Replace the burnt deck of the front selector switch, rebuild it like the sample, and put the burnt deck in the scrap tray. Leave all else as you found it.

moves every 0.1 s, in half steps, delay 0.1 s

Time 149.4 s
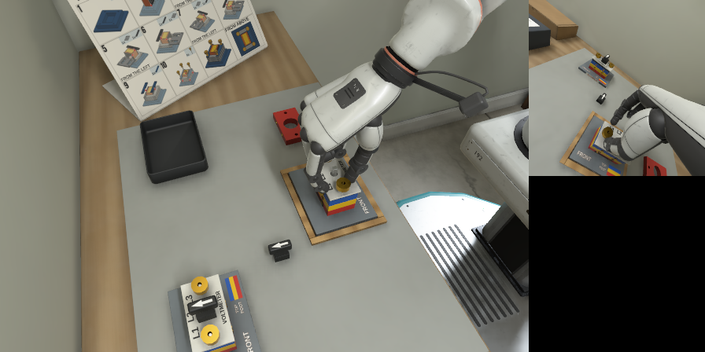C553 R521630349500600500404500471009t522543676i529589678m508557591r487553584l470554577e636505368

R544498502t499505499
R511500464t502496502
R511502452t503492502i501500500
R528502454t502494502i502497500
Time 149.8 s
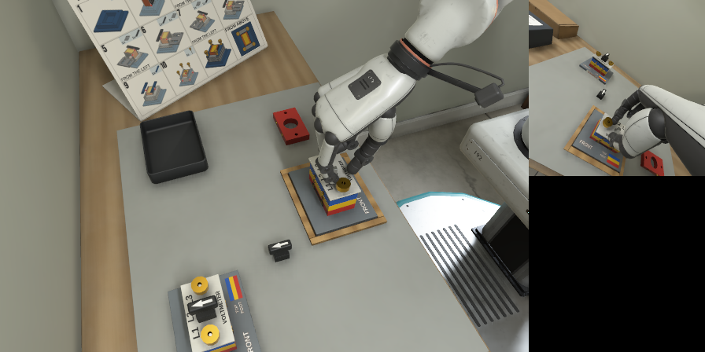C553 R528630348500600500404500471006t521548676i529593678m508557591r487553584l470554577e642506369

R496500455i502491499
R453498461i501487498
R459498496i500496499
R492500536i499503500
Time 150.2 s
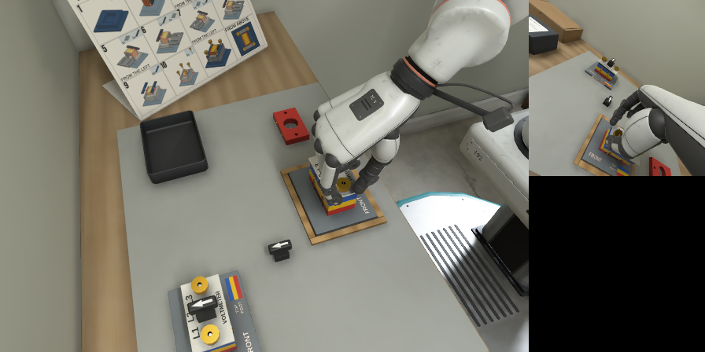C553 R524630339501600501404501471008t524541677i531584677m508557591r487553584l470554577e636505369

R487496552t496503499i498506501
R471498547t491505498i499504501
R504498545t493512496
R551498537t497514495
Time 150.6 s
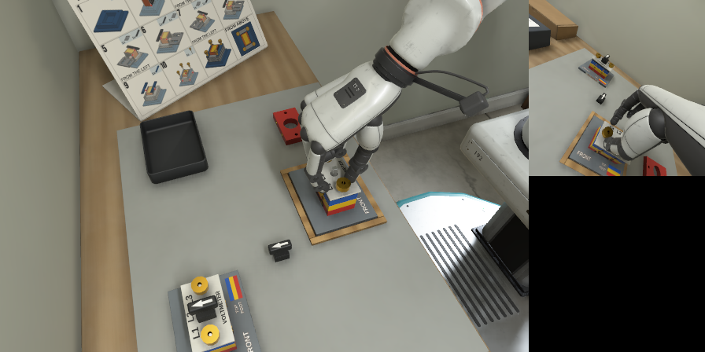C553 R521630349500600500404500471009t521543677i530589678m508557591r487553584l470554577e636505368

R544496502t499505499
R511500464t502496502
R511502452t503493503
R528502454t502494502i501496499
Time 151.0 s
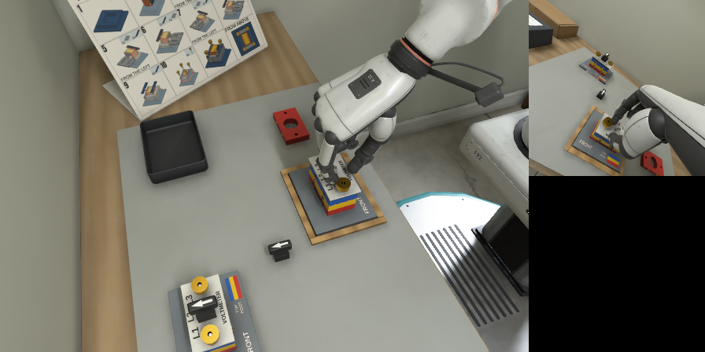C553 R528630348500600500404500471007t521547675i529593679m508557591r487553584l470554577e642506369

R495500454t501497501i501492497
R453500461i501489496
R459500496i500496499
R492500536i499502501
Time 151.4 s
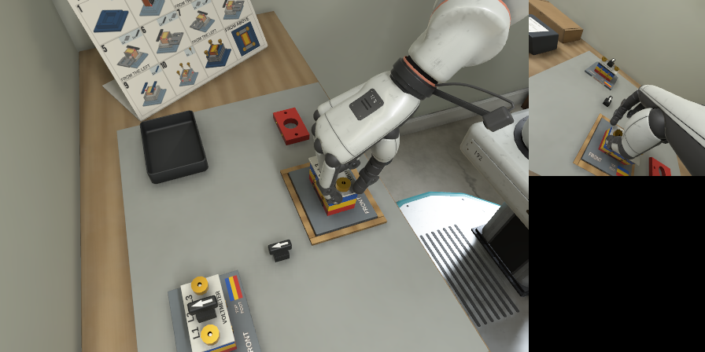C553 R525630340500600501404500471008t523543677i531586676m508557591r487553584l470554577e638505369

R488496550t496504499i499504502
R471498547t492507498i500504501
R504498545t492513496
R551498537t497516495i500501500
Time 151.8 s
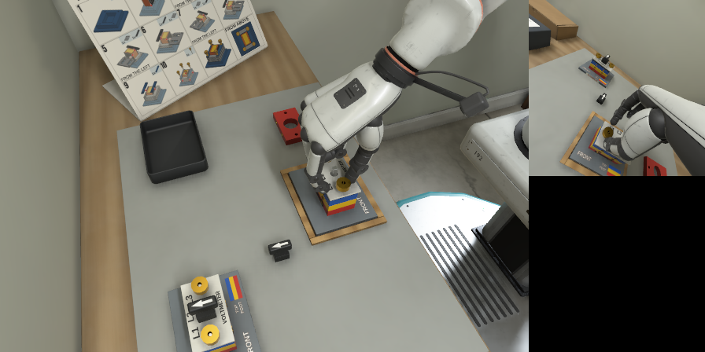C553 R521630349500600500404500471009t522543677i530589678m508557591r487553584l470554577e636505368

R544498502t498506498
R511500464t502496502
R511502452t503492503
R528502454t503493502i501496499
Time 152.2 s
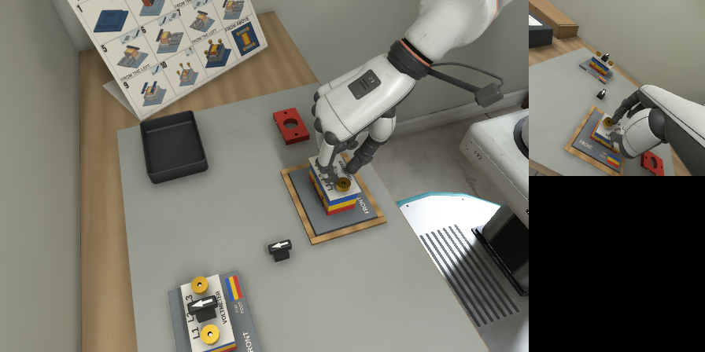C553 R528630348500600500404500471005t521549675i530593678m508557591r487553584l470554577e642506369

R496500455i501491499
R453500461i500487498
R459500496i499496499
R497498535i499503500
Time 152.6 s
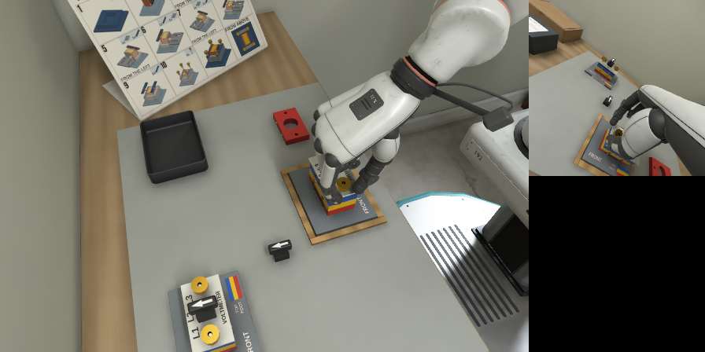C553 R524630339501600501404501471007t524542677i530583677m508557591r487553584l470554577e636505369

R509496551t496502500i500506501
R504498545t491504500
R504498512t492506499
R510500480t498502500i500501500
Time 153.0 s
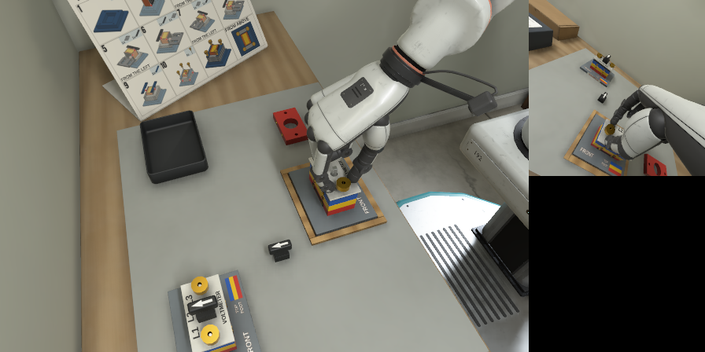C553 R525630348500600500404500471008t521544677i530589678m508557591r487553584l470554577e639505369

R509500478t502499500
Rt504498500
Rt504498499
hold
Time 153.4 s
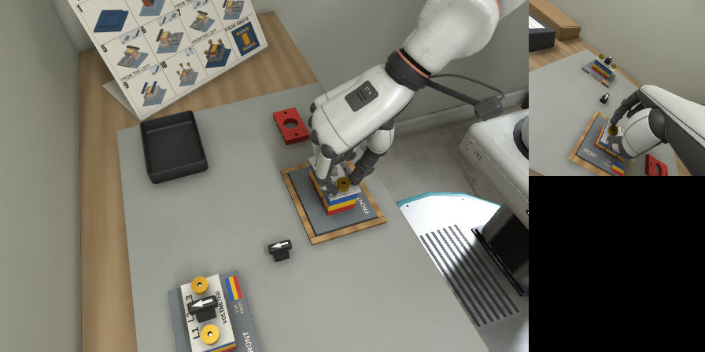C553 R526630345500600500404500471009t522543677i530590678m508557591r487553584l470554577e640505369

hold
R502500499t500500501
hold
R502500499
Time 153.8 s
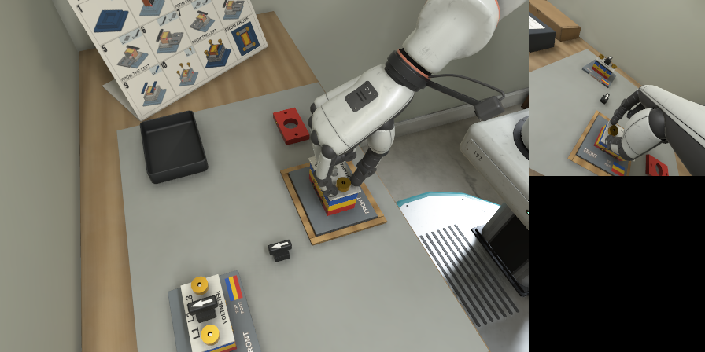C553 R527630344500600500404500471010t523542677i530590678m508557591r487553584l470554577e640505369

hold
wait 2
Rt498506499i491501500m501505515r499504510l500502508
hold
Rt498502500i494499500
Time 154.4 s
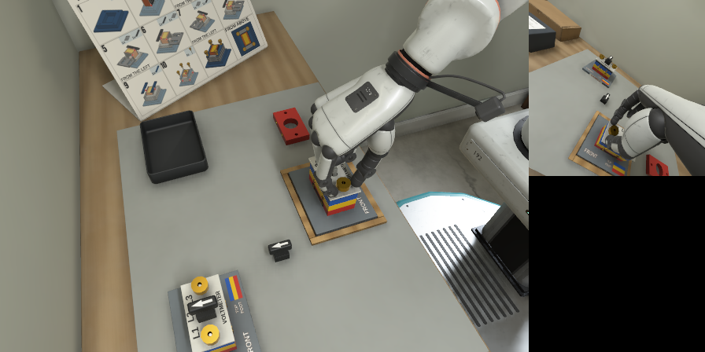C553 R527630344500600500404500471009t522545677i524591678m508559600r486555590l470555582e640505369

Rt499499500i499496500
Ri500495500
Ri501495500
Rt500504499i500498499
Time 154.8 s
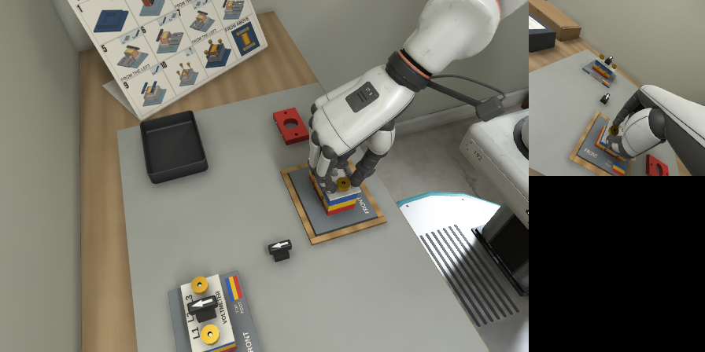C553 R527630344500600500404500471010t522544677i522587678m509562606r486557594l470556585e640505369

Rt501509498i501494498m500500497r500500498l501500498
Rt501513497i502490497m500499495r500500496l501500496
Rt501513497i502489497m500500495r500500496
R500496500i501489497m500500495r500500496l501501496
R500492500t501513497m500500496r500500496l501501496
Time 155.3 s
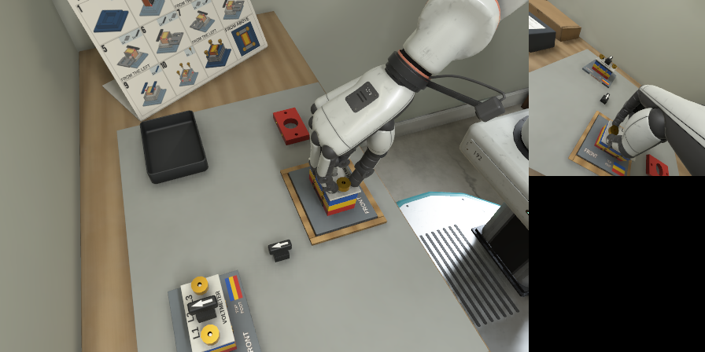C553 R527630344500600500404500471007t522546677i523586678m509562601r486557590l470556581e640506369

R500490500m500500496r500501496
Ri502488496m500500496r500501496l500501497
Rm500500496r500501496l500501497
Rm500500496r500501496l500501497
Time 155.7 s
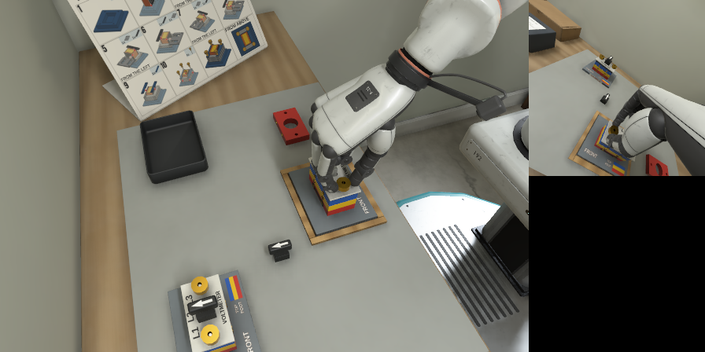C553 R527630344500600500404500471007t521546677i522587678m509563595r486558584l470557577e640506369

Rm500500496l500501497
R501500502t502513496m500501496r499502498
hold
hold
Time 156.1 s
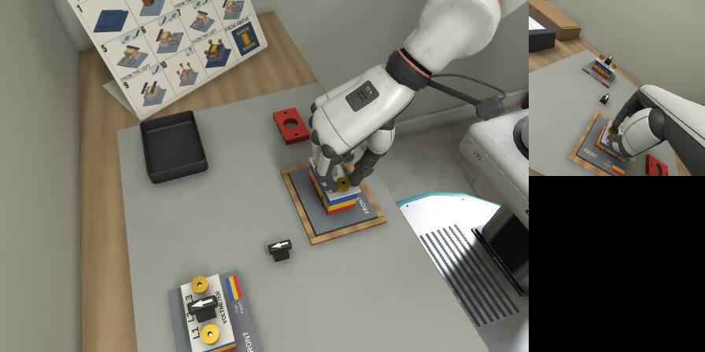C553 R527630344500600500404500471007t522546677i522586678m509563590r486559581l469559573e640505369

Ri501489497r500502498l500501499
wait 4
Rt501509498i501492498
Rt500502499i500498499
Rt500499500i500501500
Rt500499500i500501500
Rt500499500i500502500
Rt500498500i499502500
Rt500497500i499502500
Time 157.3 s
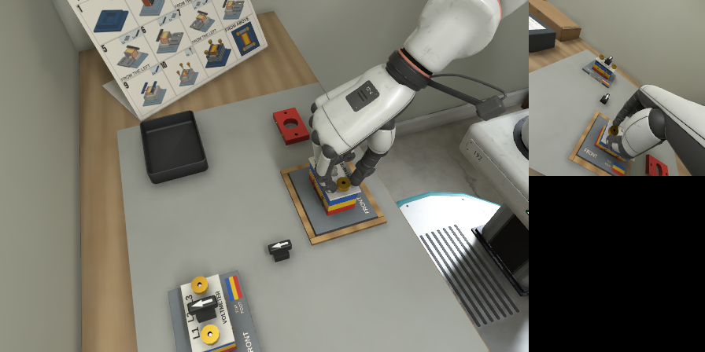C553 R527630344500600500404500471011t521544677i522589678m509564589r486561579l469560572e640506369

Rm500499502r500499502l500499502
Ri500501500m500501505l500500504
Rm500499506r500497508l501498505
R500500500m500499511r500498506l502497508
